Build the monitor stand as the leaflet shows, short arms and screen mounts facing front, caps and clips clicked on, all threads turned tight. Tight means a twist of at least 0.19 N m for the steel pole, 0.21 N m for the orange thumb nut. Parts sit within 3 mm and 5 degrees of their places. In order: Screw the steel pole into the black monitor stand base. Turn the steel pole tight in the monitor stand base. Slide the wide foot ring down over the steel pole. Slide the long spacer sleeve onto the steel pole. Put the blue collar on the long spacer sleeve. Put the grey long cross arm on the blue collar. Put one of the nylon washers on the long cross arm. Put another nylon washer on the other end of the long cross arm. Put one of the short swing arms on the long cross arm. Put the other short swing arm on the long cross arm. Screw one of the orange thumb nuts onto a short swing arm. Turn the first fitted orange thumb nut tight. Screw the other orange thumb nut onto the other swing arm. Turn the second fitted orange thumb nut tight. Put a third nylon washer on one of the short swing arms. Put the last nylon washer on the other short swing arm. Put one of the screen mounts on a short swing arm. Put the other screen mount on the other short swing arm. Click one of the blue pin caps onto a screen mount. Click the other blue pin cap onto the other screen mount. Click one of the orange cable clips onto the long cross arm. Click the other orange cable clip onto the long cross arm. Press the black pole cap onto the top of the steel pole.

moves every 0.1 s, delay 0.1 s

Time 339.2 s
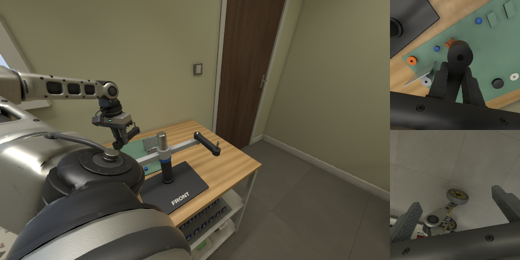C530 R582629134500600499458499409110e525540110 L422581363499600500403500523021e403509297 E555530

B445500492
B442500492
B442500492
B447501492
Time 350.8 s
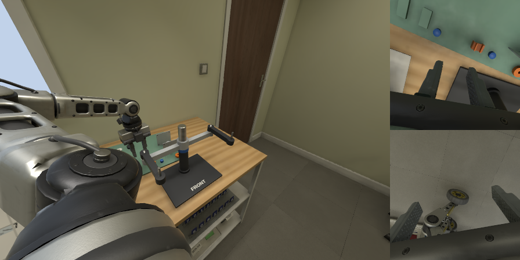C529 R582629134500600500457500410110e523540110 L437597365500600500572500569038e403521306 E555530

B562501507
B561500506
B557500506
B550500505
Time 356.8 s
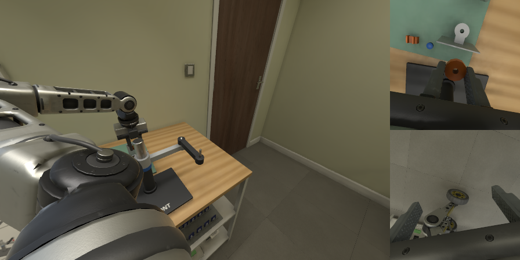C529 R582629134500600500457500409110e523540110 L435584365492599512581500559030e402515299 E555530

L513476501499468500500
L514485501499465500500
L514490501500464500500
L514494500500464500500
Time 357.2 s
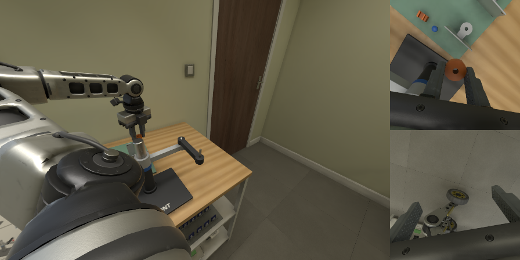C529 R582629134500600500457500409110e523540109 L441576366487599506541500591030e405512305 E555530

L514496500500465500500
L515497501501465500500
L515497501500464500500
L515497500500464500500
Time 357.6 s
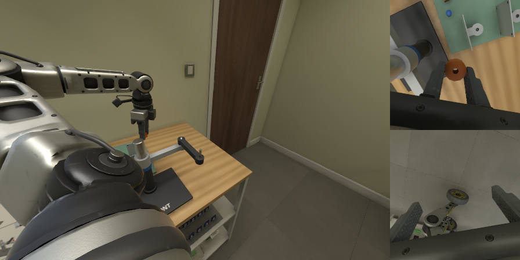C529 R582629134500600500457500409110e523540109 L447574366486599498488500599030e409511312 E555530

L514497500500465500500e506504512
L515497500500465500500
L515497501500464500500
L515497500500464500500
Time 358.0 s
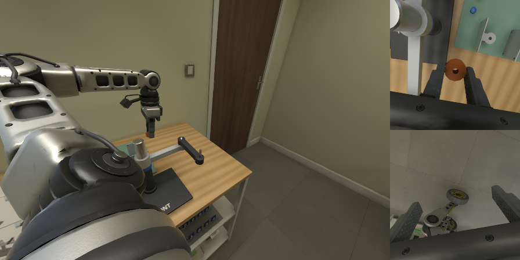C529 R582629134500600500457500410110e523540109 L454573366489599491438500578030e412512317 E555530

L515497500501464500500
L516497500500465500500
L516497501500465500500
L516497502500464500500
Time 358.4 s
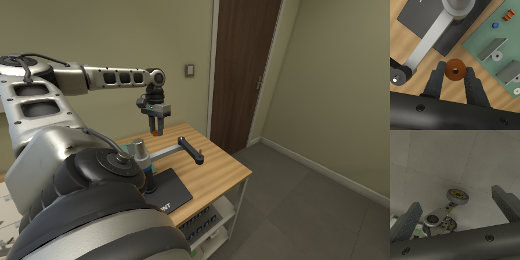C529 R582629134500600500457500409110e523540109 L461572366495599487406500535030e415513320 E555530

L515497501500464500500
L515496501501465500500
L516496502501465500500
L516497502500464500500
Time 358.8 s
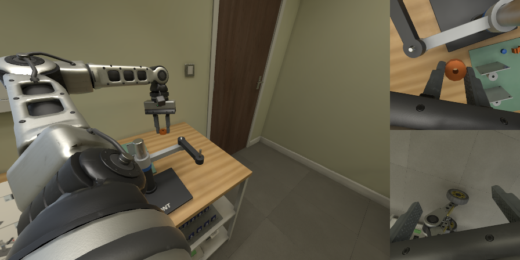C529 R582629134500600500457500409110e523540109 L468570367502599487402500482030e417512322 E555530

L516498502500464499500
L515497502500465499500
L514496501500467500500
L512497502500472500500
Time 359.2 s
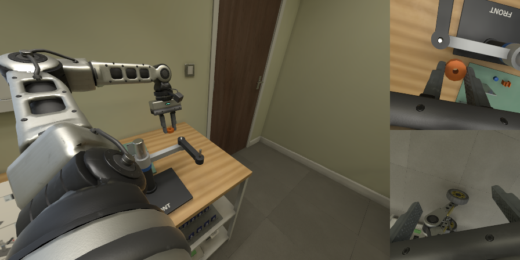C529 R582629134500600500457500409110e523540109 L474569367509599489425500434030e418510323 E555530

L509498502500479500500
L505499501500489500500
hold
hold
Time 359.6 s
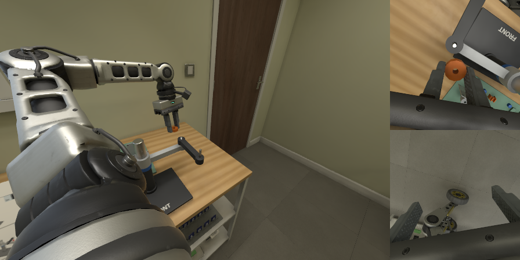C529 R582629134500600500457500409110e523540109 L477568368511599491439500421030e419510323 E555530

hold
hold
L509501496
L517503493
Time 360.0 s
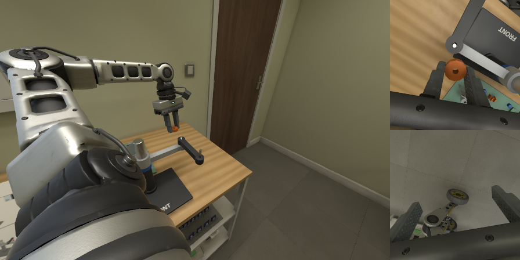C529 R582629134500600500457500409110e523540109 L478568367511599491439500421030e419510324 E555530

L516505493
L511506495
L506508497
L503509499
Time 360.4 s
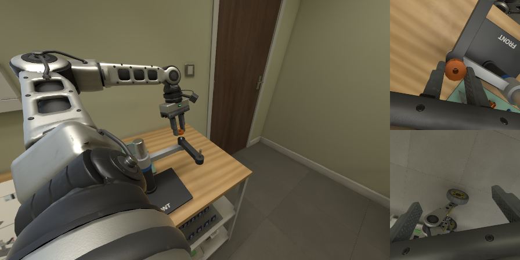C529 R582629134500600500457500409110e523540109 L484571365511599491439500421030e420512326 E555530

L501506500
hold
hold
hold
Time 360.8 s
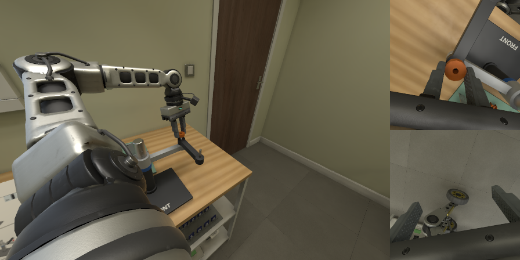C529 R582629134500600500457500409110e523540109 L484573365511599491439500421030e421512326 E555530

hold
hold
L500502500
L500504500
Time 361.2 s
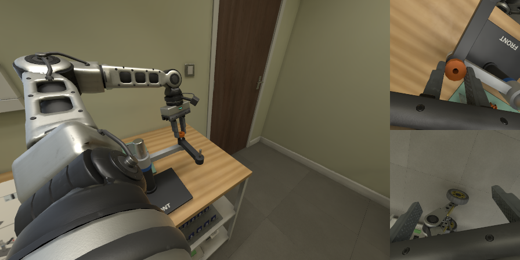C529 R582629134500600500457500409110e523540109 L484573365511599491439500421030e421512326 E555530

L501505500
L500506500
L500506500
L500505500
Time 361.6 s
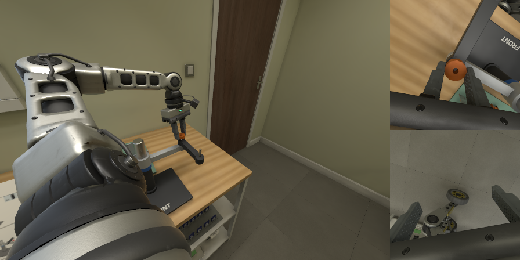C529 R582629134500600500457500409110e523540109 L484575365511599491439500421030e421513327 E555530

L500507500
L499508499
L500500500
L499499499
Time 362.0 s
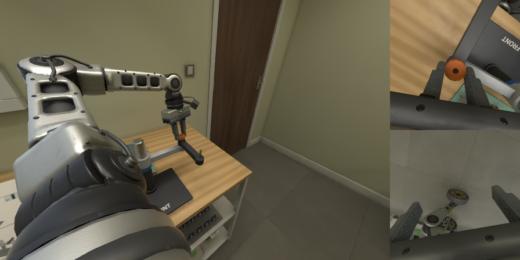C529 R582629134500600500457500409110e523540110 L484576365511599491439500421030e421513327 E555530

hold
hold
hold
hold
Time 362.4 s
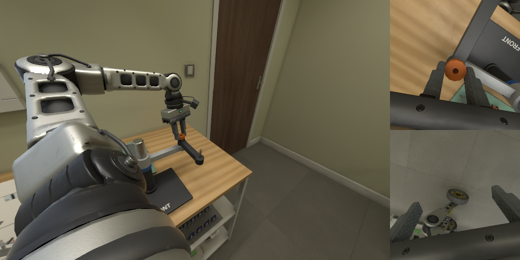C529 R582629134500600500458500409110e523540109 L484575365511599492439501421030e421512326 E555530

L499501499499509500504
L500501500499519500500
L500502500500523500500
L500502500500523500500
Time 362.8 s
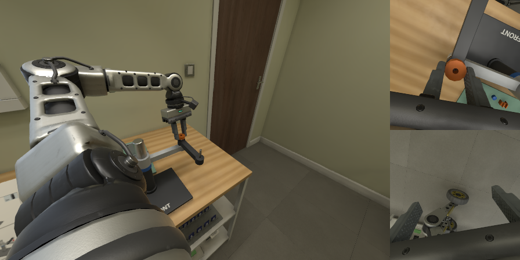C529 R582629134500600500457500409110e523540109 L484576365509599489423500437030e421515328 E555530

L500501500500523500500
L500501500500523500500
L500502500500523500500
L499502501501523500500
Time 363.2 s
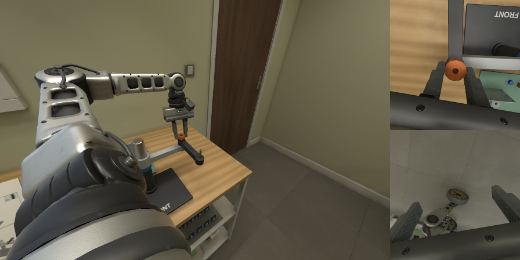C529 R582629134500600500457500409110e523540109 L484575365505599486407500463030e422518330 E555530

L500502500501523500500
L500501500500523500500
L500501500500524500500
L500501500500524499500
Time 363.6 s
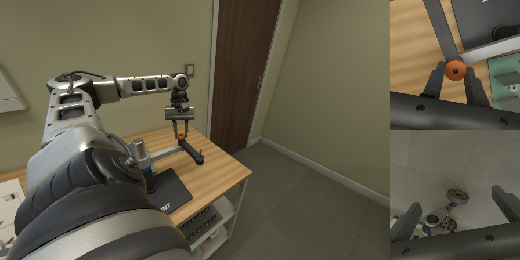C529 R582629134500600500457500409110e523540109 L484576365499599486400499501030e424523333 E555530

L500500500500523499500
L500500500500523500500
L500500500500523500500
L500500500500523500500
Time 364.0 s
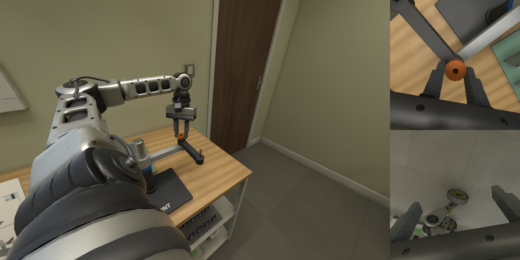C529 R582629134500600500457500409110e523540109 L484575365495599487407500536030e426526335 E555530

L501499500500523500500
L501499500500522500500
L501499500500522499500
L500499500500521499500
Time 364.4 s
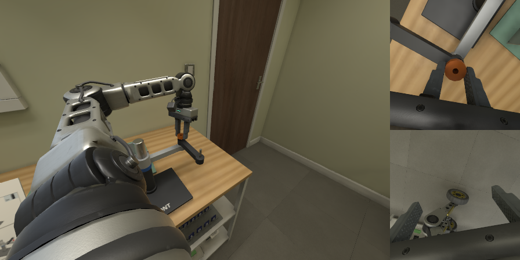C529 R582629134500600500457500409110e523540109 L485575365490599489424500565030e427529336 E555530

L500499500500513500500
L501500500
hold
hold
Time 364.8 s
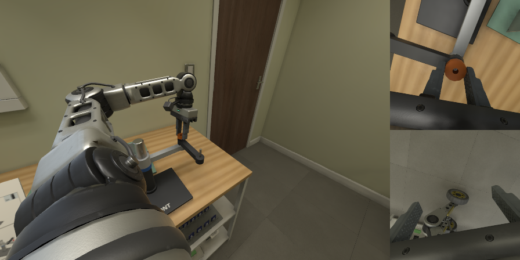C529 R582629134500600500457500409110e523540109 L485575365489599490432500574030e428530337 E555530

L500500500500500499500
hold
L500500500500500500516
hold
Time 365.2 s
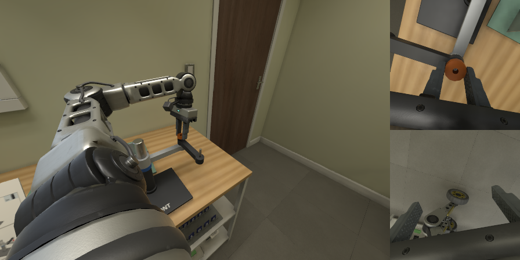C529 R582629134500600500457500409110e523540109 L485575365489599490432500574045e427530336 E555530

hold
hold
L500500500500488500500
L500499501500466500500
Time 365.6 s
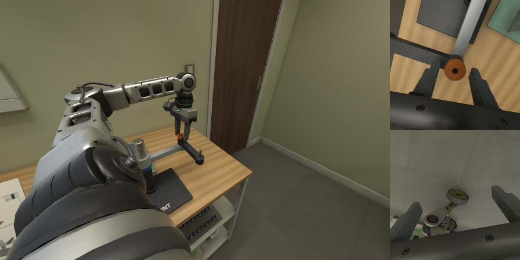C529 R582629134500600500457500409110e523540109 L485575365490599490427500569046e427530336 E555530

L500499501501451499500
L499500500503447499500
L499500500504447499500
L500500500504447500500
